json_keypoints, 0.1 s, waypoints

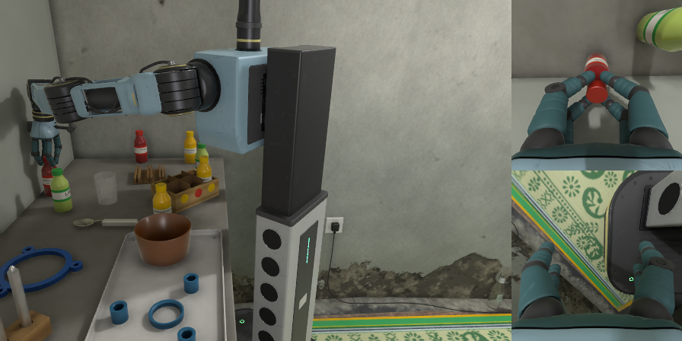R -9 -258 431, -25 0 -97, 0 100 0, 112, tips 19 -66 131, 19 66 131, -19 66 131, -19 -66 131. L 633 259 919, 7 5 -100, -63 78 0, 5, tips 19 12 131, 19 -10 132, -19 -9 131, -19 9 132. Base. Camera -521 812 1359, 51 -77 -38, -83 -56 3
{"right": {"points": [20.2, -257.7, 547.2, -9.2, -323.5, 430.8, -9.3, -191.8, 430.9], "thumb": [18.6, -65.9, 131.1], "index": [18.6, 65.8, 131.2], "middle": [-18.6, 65.7, 131.2], "ring": [-18.6, -65.7, 131.2]}, "left": {"points": [625.6, 252.5, 1038.7, 625.5, 268.5, 919.1, 641.5, 248.7, 919.2], "thumb": [18.6, 11.7, 131.2], "index": [18.6, -9.9, 131.9], "middle": [-18.6, -9.1, 131.3], "ring": [-18.6, 8.9, 131.7]}, "base": [0.0, 0.0, 0.000]}

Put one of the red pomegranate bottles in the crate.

{"right": {"points": [20.2, -257.7, 547.3, -9.1, -323.4, 430.9, -9.3, -191.7, 431.0], "thumb": [18.6, -65.8, 131.2], "index": [18.6, 65.7, 131.2]}, "left": {"points": [618.6, 248.4, 1075.8, 620.4, 262.7, 956.2, 633.6, 246.3, 956.3], "thumb": [18.6, 8.7, 130.2], "index": [18.6, -4.9, 129.9], "middle": [-18.6, -4.1, 129.4], "ring": [-18.6, 4.9, 129.7]}, "base": [0.1, -0.1, 0.000]}
